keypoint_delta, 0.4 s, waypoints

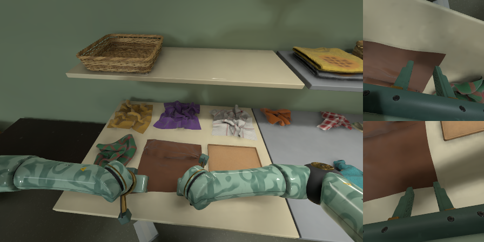R 45 541 180, 2 96 29, 100 0 -9, 40. L -160 540 195, 2 96 29, -100 1 4, 41. Base. Head 6 46. Camera 1406, 0 72 70, 100 0 0

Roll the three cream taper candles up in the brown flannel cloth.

R503526528496511444496510444 L492527515498511437497510453
